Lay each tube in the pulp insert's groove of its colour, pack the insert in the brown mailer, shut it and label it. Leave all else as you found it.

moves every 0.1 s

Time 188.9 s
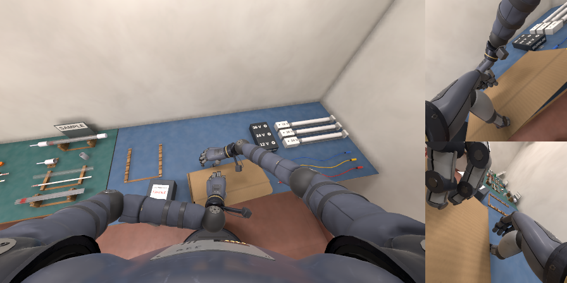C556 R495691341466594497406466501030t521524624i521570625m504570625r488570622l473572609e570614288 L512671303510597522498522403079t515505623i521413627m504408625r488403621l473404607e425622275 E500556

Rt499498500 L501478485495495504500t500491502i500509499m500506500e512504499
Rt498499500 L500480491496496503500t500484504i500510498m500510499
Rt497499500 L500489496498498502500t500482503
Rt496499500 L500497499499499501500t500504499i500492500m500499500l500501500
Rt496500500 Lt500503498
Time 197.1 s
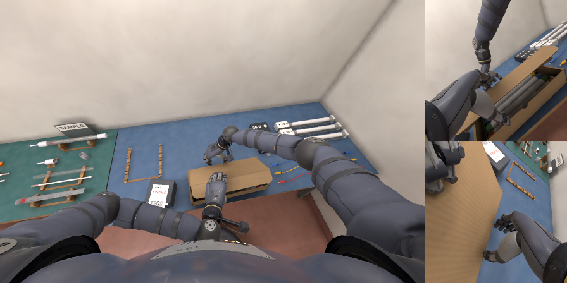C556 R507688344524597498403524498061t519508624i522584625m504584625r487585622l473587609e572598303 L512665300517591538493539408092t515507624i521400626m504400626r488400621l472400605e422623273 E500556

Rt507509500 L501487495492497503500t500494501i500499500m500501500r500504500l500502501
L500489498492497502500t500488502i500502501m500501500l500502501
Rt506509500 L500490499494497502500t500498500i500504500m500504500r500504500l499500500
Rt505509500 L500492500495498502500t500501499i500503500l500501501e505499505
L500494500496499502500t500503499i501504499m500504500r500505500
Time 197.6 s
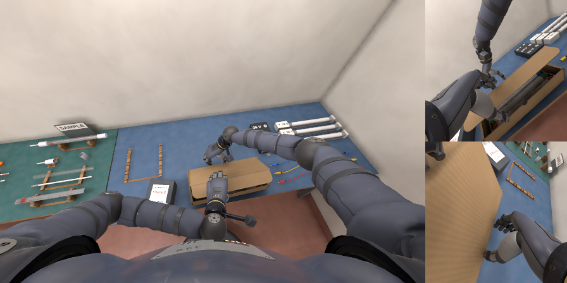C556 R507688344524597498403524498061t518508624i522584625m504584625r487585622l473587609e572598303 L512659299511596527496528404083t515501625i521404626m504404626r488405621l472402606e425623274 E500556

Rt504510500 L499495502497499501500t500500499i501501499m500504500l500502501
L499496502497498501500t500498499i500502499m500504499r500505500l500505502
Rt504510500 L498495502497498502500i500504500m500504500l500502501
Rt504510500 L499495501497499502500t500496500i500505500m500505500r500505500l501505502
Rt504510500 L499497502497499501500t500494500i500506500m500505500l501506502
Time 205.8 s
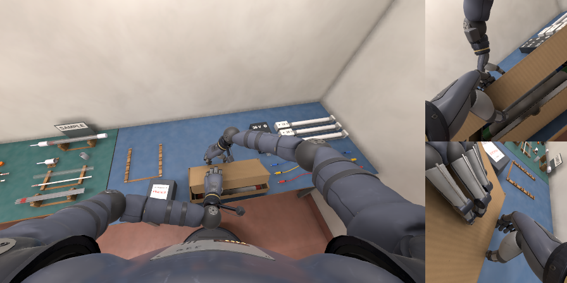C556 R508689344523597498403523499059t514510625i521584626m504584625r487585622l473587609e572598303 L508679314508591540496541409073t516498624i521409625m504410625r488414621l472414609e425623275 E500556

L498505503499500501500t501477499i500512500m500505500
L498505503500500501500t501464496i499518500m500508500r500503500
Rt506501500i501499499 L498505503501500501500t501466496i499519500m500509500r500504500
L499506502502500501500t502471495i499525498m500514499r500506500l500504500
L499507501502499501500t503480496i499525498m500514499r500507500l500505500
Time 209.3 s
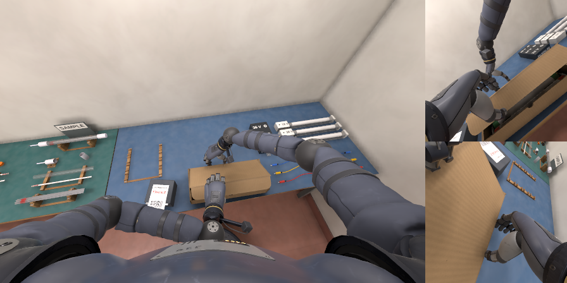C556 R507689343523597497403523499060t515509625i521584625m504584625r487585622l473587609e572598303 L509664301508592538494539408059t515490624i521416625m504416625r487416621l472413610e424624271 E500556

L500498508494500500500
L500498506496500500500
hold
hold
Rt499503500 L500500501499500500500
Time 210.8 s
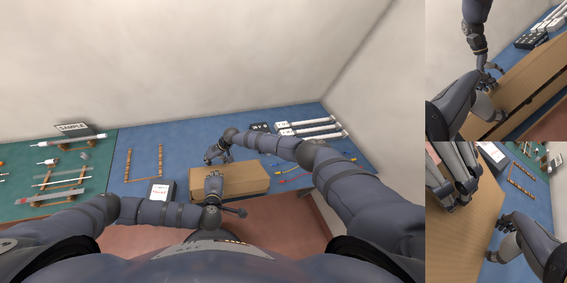C556 R507689343523597497403523499060t515509624i521585625m504584625r487585622l473587609e572598303 L508675307507596527493528404063t516494624i521416625m504416625r487416621l472413610e423623273 E500556

L497509516t499497500i500501500r500502500l501503500
Rt500502501 L497507517499500500500t499490500i500504500m500502500r500506500l501506500
Ri500499501 L497504512
hold
Lt499489500i499502500
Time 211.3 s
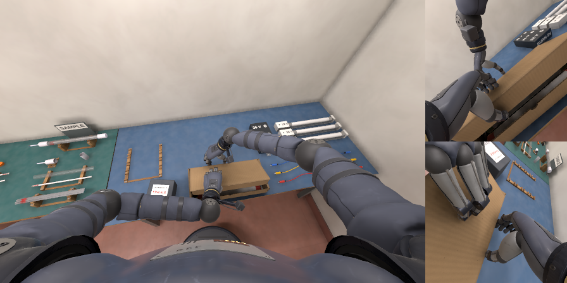C556 R507689343523597497403523499060t514509625i521584626m504584625r487585622l473587609e572598303 L507678312508596526493526404061t516494625i521419625m504417625r487421621l473419610e422622275 E500556

Lt499489500i499503500m500501500
Rt501502500 L499502502t499488500
L500508499i500503500
L501514495t499492500i500501500
Ri500500499 L501515496498500501500t500495500i501500500m500499500
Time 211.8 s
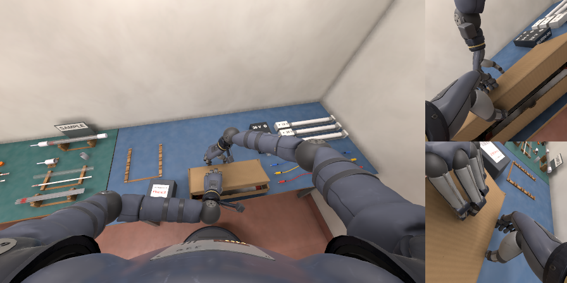C556 R507689343523597497403523499060t514509625i521584626m504584625r487585622l473587609e572598303 L508680311508596527494528404059t516492625i521419625m504417625r487421621l473419610e423623274 E500556

L501513498493500501500t499497500
L501508495490500501500t499495499i500501500
L502506491488500501500t499490499i500502500m500502500e501499504
Rt501502499 L502505490487500501500t499487500i500504500e501498505
L503505491487501500500t500488500i500506500m500506500e501498505
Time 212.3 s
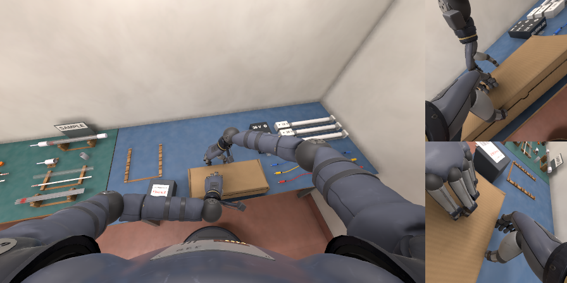C556 R507689343523597497403523499060t515509624i521584625m504584625r487585622l473587609e572598303 L508684307506599513494513401059t515490624i521418625m504413625r487422621l473419610e424623275 E500556

L502505494488501500500t500489500i500507500m500508500r500502500l500502500
Rt500503500 L502507494488501501500
L502511494488501501500t500494499i500506500m500508500
L501514494488500501500t500497499i500505500
L501517494488501501500t500498500m501507501
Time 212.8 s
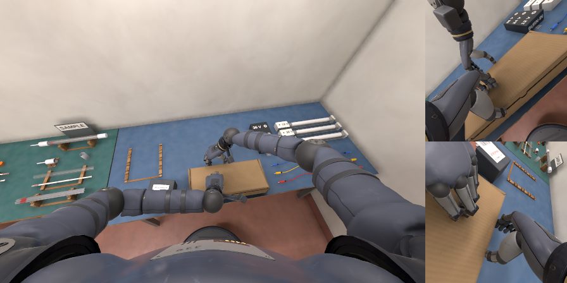C556 R508689343523597497403523499060t515509624i521584625m504584625r487585622l473587609e573599303 L509683308506600500494500400058t516487624i520417625m503412624r487423621l473421610e425622277 E500556

R501501501 L501519493489501501500t500499500i501504500
Rt501503501 L500519492490501501500t499500500i501503500
Li501502501m501505501
Lt499500500
Li501501501
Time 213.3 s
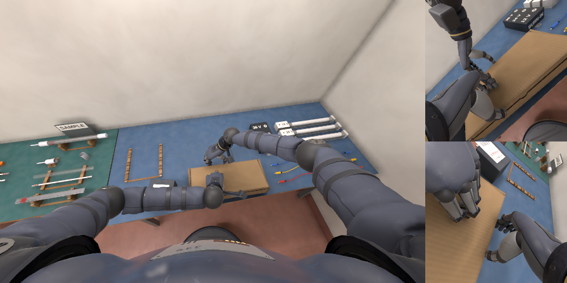C556 R508689343523597498403523499060t515509625i521584625m504584625r487585622l473587609e573598303 L509683308506600496495497400059t515489624i520418625m503413624r487423621l473421610e425621278 E500556

L500519490492502501500
L501517489495502501500
L501514487497502501500
R501502501 L501510486499501501500i501499501m501503501r500496500l500498500
L501507487500501500500t500501500r500492500l500492500
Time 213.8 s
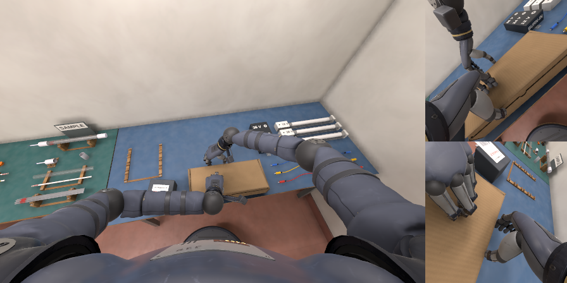C556 R507688343523597497403523499060t516509625i521584625m504584625r487585622l473587609e572598303 L509683306505600502494502400063t514489624i520413625m503409625r487421621l473420610e425622276 E500556

L501504488501501500500i501502500m501508501
L501502491500501500500m502510501
Rt499502499 Li501503500m501511501
L501503497498500500500m501511500
L501503497m501511500
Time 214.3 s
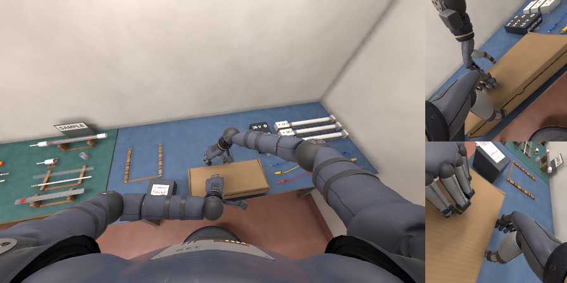C556 R507689343523597497403523499060t516509624i521584625m504584625r487585622l473587609e572598303 L509682304505600505494506400061t515490624i522417625m504412626r487416621l473413610e424623274 E500556

Rt499502500 Li499500500m501511499
R500500500500500500500 L500500500500500500500i499499500m500511499
Lm500511499
hold
Lm500502500
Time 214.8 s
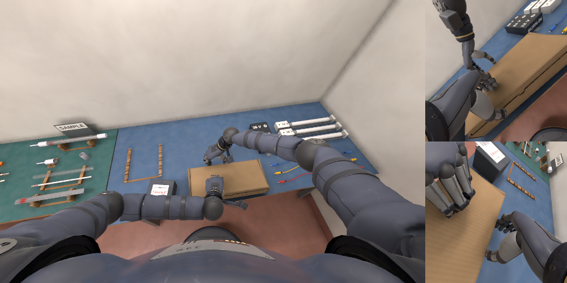C556 R507689343523597497403523499059t515510624i521584625m504584625r487585622l473587609e572598303 L509682305505600506494506400056t515490624i521416625m505422625r487416621l473413610e424623274 E500556

Lm500501500
Lm500499500
L501502497m500498500
Rt499501501 L502503495498500499500m500497501
L502502495500501499500
Rt499500500 L501500495503501499500m500498501
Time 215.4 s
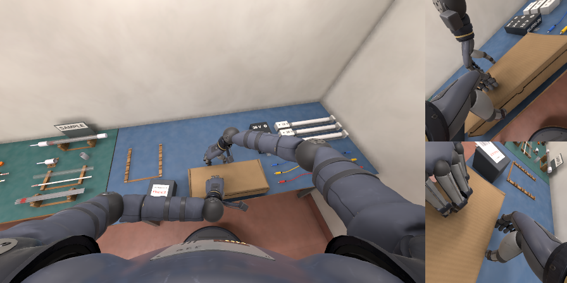C556 R507689343523597497403523499059t515510625i521584625m504584625r487585622l473587609e572598303 L509682303506600507494507400058t515490624i521416625m504417625r487416621l473413610e424623274 E500556

Rt499500500 L501498496505500500500
L501496497506500500500m500499500
L501496498505500499500
hold
hold
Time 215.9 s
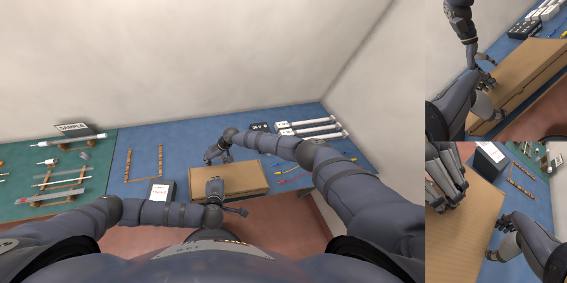C556 R507688343523597497403523499059t515510625i521584625m504584625r487585622l473587609e572598303 L509681302507599514494514401059t515490624i521416625m504416626r487416621l473413610e424624272 E500556

Rt499499500 L500501500506500500500
L500502500513500500500
L500503499516500499500e503504493
L499503500517500499500
L498502504515500499500
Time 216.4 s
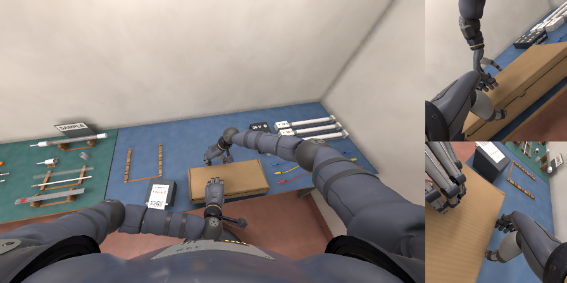C556 R507689343523597497403523499060t515510625i521584625m504584625r487585622l473587609e572598303 L509682303508592537494538408059t515490624i521416625m504416626r487415621l473413610e425626269 E500556

Rt500499499 L498501507511500499500
L498499510506500500500
L499498511
L499497510
L498496509
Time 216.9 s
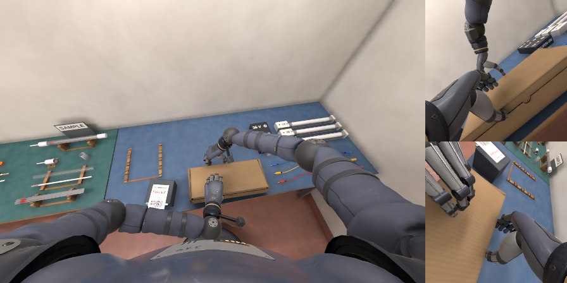C556 R507689343523597497403523499060t514509624i521584625m504584625r487585622l473587609e572598303 L508681308508589544494544411064t515495624i521416625m504416626r487415621l473413610e425626269 E500556

Rt500500501 L498493507t501495500e497496507
Rt501500501i501500501 L499490506t500493500
L499487505501500500500t500491500
L499485504t500489500
L499484504t500488500
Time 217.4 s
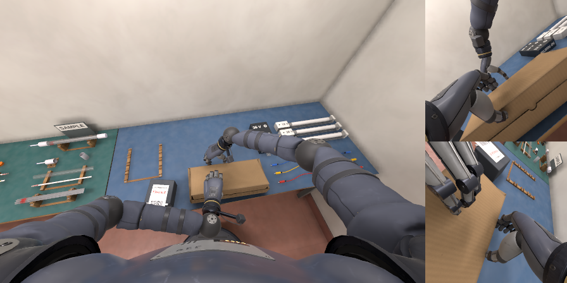C556 R507689343523597497403523499060t514509625i520585626m504584625r487585622l473587609e572598303 L508675309508589544494545411064t515495624i521416625m504416626r487415621l473413610e424624271 E500556

Rt502500500 L499484505t500488500
Rt501503500m500499500 L499482504501500500500t500488500
Rt501507500i500497500m500498500 L500481502502500500500e498497506
Rt502511499i500495499m500497499 L500482500503500500500t500489500e499497506
L500483498503500500500
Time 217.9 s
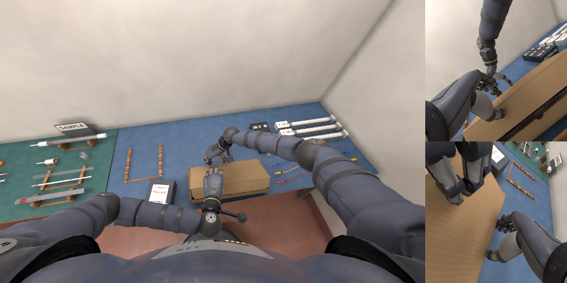C556 R507688343523597497403523499055t514512624i520582625m504582625r487585622l473587609e572598303 L508665309509588546494547412055t515486624i521416625m504416626r487415621l473413610e422623273 E500556

Rt502507500m501500500 L501487490503500500500t501494500
Rt501503500i501500500m500501501 L503492481503499500500t501500500
Rt501501500 L504497475503500500500t500506500
Rt501500500i501501500m500501500 L504500476502500500500t500508500e506506491
Rt501499500i501501500m500501500 L502501485501500500500
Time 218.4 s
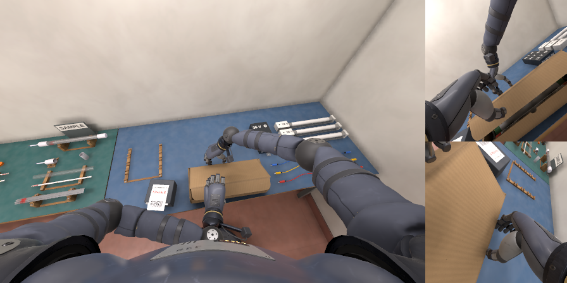C556 R507688343523597497403523499054t514513624i520581625m504583625r487585622l473587609e572598303 L509662299509586550495551414057t515488624i521416625m504416626r487415621l473413610e424625269 E500556

Ri501502500 L501501494
Rt501498500m500501500
L500500500
L501501499t500504500i500497500m500496500r500497500l500497499
L504505490499499500500l500498500
Rt500498500 L508510478497498501500i500497500r500497500l500497500
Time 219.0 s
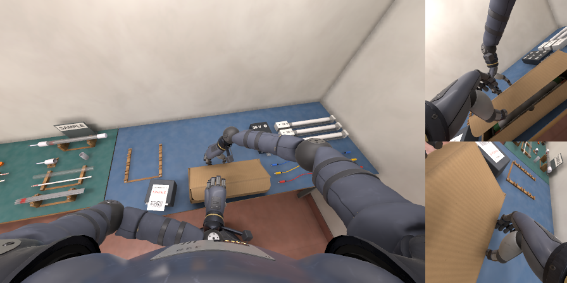C556 R507688343523597497403523499056t515512624i521582625m504584625r487585622l473587609e572598302 L510663297508586550495550414064t515493624i521414625m504413626r487413621l473411609e426626267 E500556

L511514470496498501500t500506500i500495500m500495500r500495500l500497499
L513517468496498501500t500504500i500497500m500497500r500496500l500497499
L513522473496497501500t500508500i500493500m500493500r500492500l500492497e516512466
L512527479497497501500t500503500i500497500m500497500r501497500l499495498e515511466
L510530483498497500500t500508500i500491500m500491500r501492500l499492497
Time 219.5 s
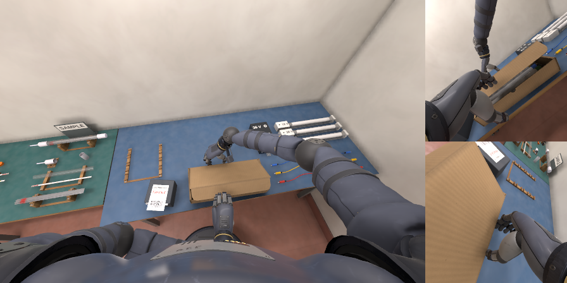C556 R507688343523597497403523499057t514512624i521582625m504584625r487585622l473587609e572598303 L516674283504590544498544410079t515500624i521406626m504406626r487405622l473405607e434632253 E500556

L510531489499497500500t500503500i500496500m500496500r500497500l500497499
L509530498499497500500t500508499i500494500m500491499r500492500l500493497
L507528507499497500500t500504500i500497500m500496500r500496500l500497498
L505521516498497500500t500508499i500493499m500492500r500493500l500494497
L503514522497496500500t500502500i500497499m500498500r500497500l500497498e510499509
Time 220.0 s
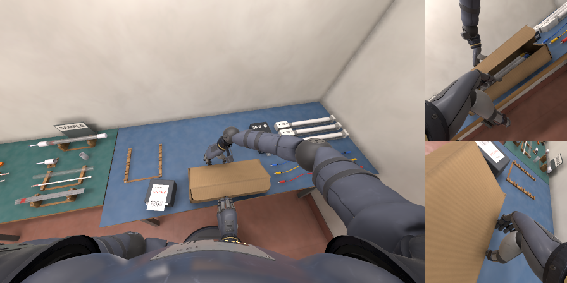C556 R507688343523597497403523499057t514511624i521582625m504584625r487585622l473587609e572598303 L520689283502591542503542410096t515510624i521397625m504397626r488397622l472400605e442634248 E500556

L502511523495496499500t500504498i500495498m500495499r500495499l500496497e506498512
L501512521493497499500t500502499i500497499l499496498
L500512518492499499500t500503499i500495498m500496499r500497499l499494496
L499512514491499499500m500499499l499496498
L499511511491499499500l500497498
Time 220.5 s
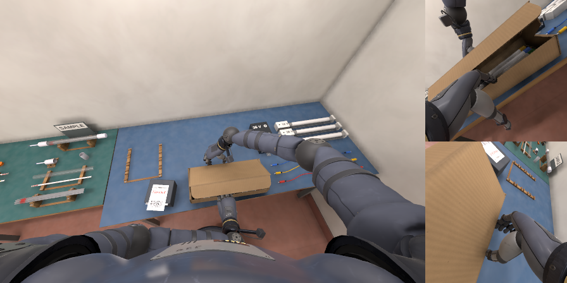C556 R507688343523597497403523499057t514511624i521582625m504584625r487585622l473587609e572598303 L520696293501595531508531405096t515514622i521396625m504392624r488392621l472396602e444633253 E500556

L499509509493500500500
L499506505496500500500i500496498
hold
Li501497498
Li501497498
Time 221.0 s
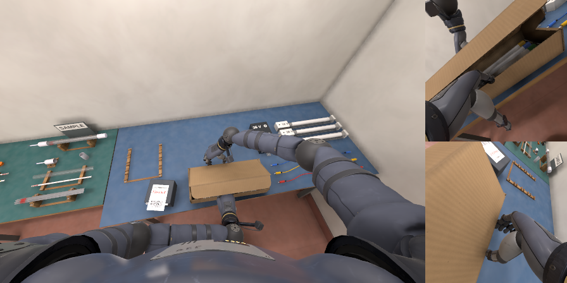C556 R507688343523597497403523499057t514511624i521582625m504584625r487585622l473587609e572598303 L520698296502597524509524403096t515515622i521394624m504392624r487392621l473395602e445633255 E500556

Li501497498
L500502502501500500500i500497498
L500502505503500500500i500497497
L500503508504500500500i500495497
L499504511506500501500i500497498m500498501r500499500
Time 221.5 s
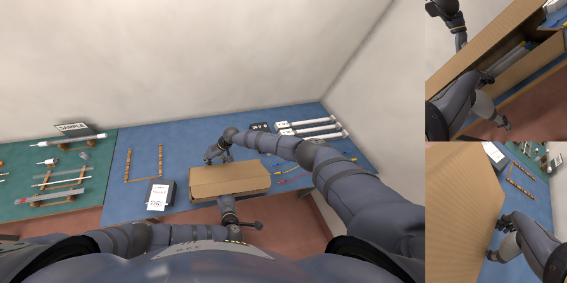C556 R507688343523597497403523499057t514511624i521582625m504584625r487585622l473587609e572598303 L520699297501596528509528404096t515515622i521391622m504393624r487392621l472395602e445633255 E500556

L498504511506501501500i500500501
L498504510505501500500i500503502m501497500
L499503507503500500500m501496500
hold
hold
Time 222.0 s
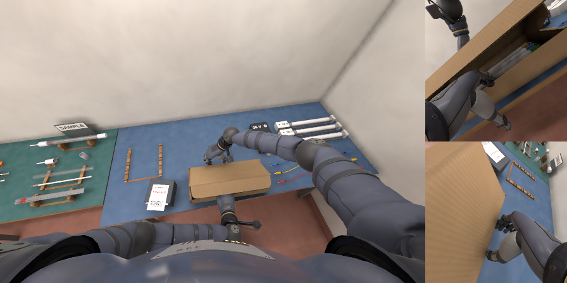C556 R507688343523597497403523499057t514511624i521582625m504584625r487585622l473587609e572598303 L520700301500593536508536407096t515515622i521392623m504394625r487391621l472395601e447632256 E500556

Lm500494499
L500500501
L500496497500500500500
L501491492501500500500m500494499
L503488484e497500497
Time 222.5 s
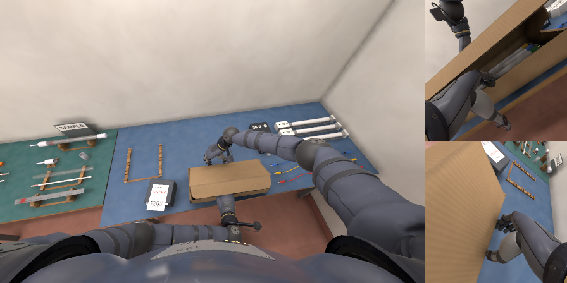C556 R507688343523597497403523499057t514511624i521582625m504584625r487585622l473587609e572598303 L520699300500593537508536407096t515515622i521392623m504389624r487391621l472395601e446633255 E500556

L503486479t500498500i500501500m500502500r500502501l499501501
L502484476501501500500t500494502i500502501m500505501
L501483475503502500500t500496501i500503501m500507501r500504501l500503502
L500484472504503500500t500497501i500504501m500506501r500505500
L499484470504504500500i500504501m500505500r500505500l500503502
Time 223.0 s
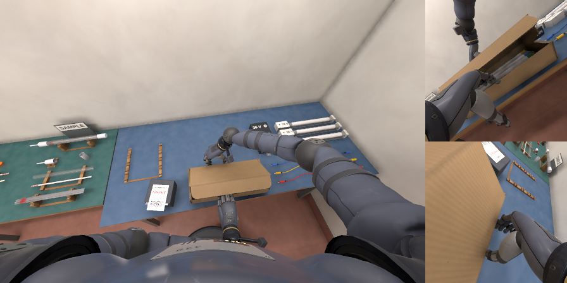C556 R507688343523597497403523499057t514511624i521582625m504584625r487585622l473587609e572598302 L521690287502592540506540409096t515510624i521396624m504395625r488396622l472397603e444634250 E500556

L496477475502505500500i500504501m500506500r500505500l500504502e488500496
L494470485501504501500t500496501i500507501m500506500r500505500e484499502
L492468499501503500500t500493500m500506500r500505500l500503501e484498507
L491469508502503500500t500493500i500505500m500506500r500505500l500503501e484497511
L491470515503503500500t500495500i500504500m500506500r500505500l500501501e485496514
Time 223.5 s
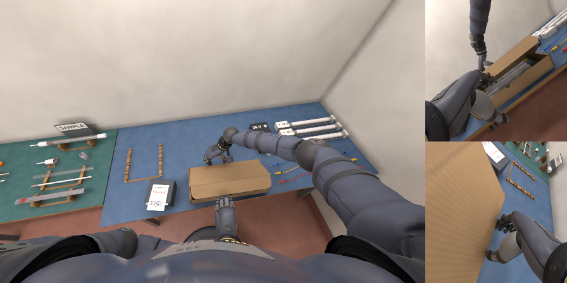C556 R507689343523597497403523499058t514511624i521582625m504584625r487585622l473587609e572598303 L517675281504590543499543410084t515503624i521405626m504404625r488404622l472403606e436633251 E500556

L491473519503502500500t500494500i500504499m500506500r500505500e486495515
L490478523502501500500t500494500i500504500m500505500r500505500l501506503e486494516
L490484526501501500500t500494500i500505500m500505500r500505500l501506502e486493517
L490490528500502500500t500495500i500505500m500504500r500505500l500505502
L490495528t500492500i500505500m500502500r500505500l500506501
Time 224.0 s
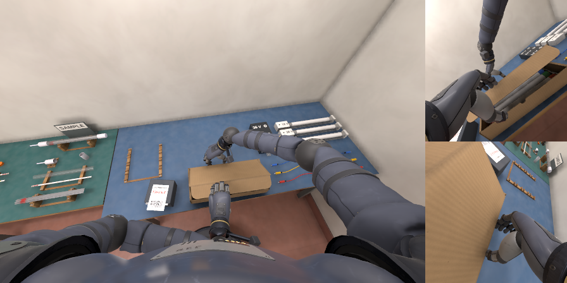C556 R507689343523597497403523499058t514511624i521582625m504584625r487585622l473587609e572598303 L512665294506589545496545411068t515495624i521412625m504412625r488412622l473409608e428630260 E500556

L490499524500502499500t500497500m500503500r500503500
L491501519500503498500t500492500i500505500m500503500r500502500
L495501511t501482499i500510500m500507500
Lt500501500i500501500m500501500
Li500497500
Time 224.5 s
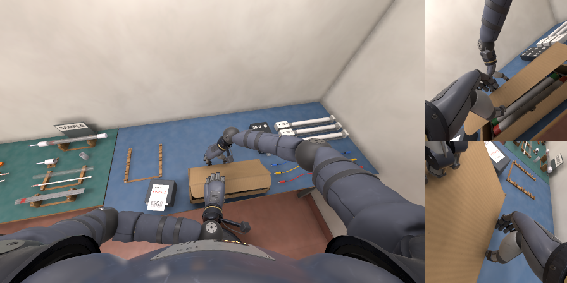C556 R507689343523597497403523499058t514510624i521582625m504584625r487585622l473587609e572598302 L509664302509589544494545411048t515482624i521421625m504418625r488415622l473414609e423627264 E500556

Lt500510500
L500500500t500505500
Lt500501500
L499499502496500501500
L499496506490500501500e499496510
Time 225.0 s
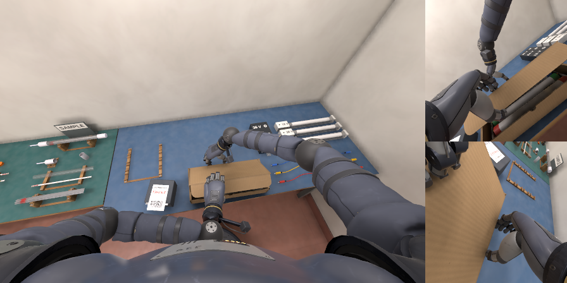C556 R507689343523597497403523499058t514510624i521582625m504584625r487585622l473587609e572598303 L509664303508590543494543410061t515491624i521416625m504416625r488415622l473414609e422627264 E500556

L500496510485500501500
L500499512483500501500
L500505508485500501500
L500510503490500500500
L500513498
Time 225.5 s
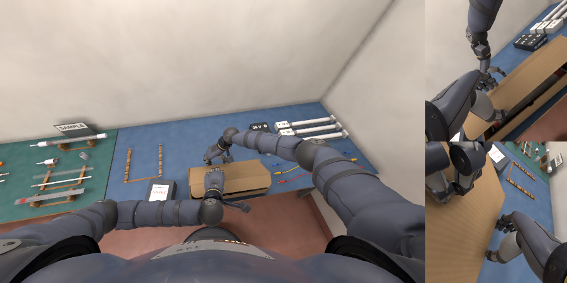C556 R507689343523597497403523499058t514510624i521582625m504584625r487585622l473587609e572598302 L509666306507598519493519402060t515491624i521416625m504416625r488415622l473414609e422625268 E500556

L500514496501500500500
L500514497505500500500
L500514500507500500500t500499500
L499514504507500500500e500500499
L498514508506500500500
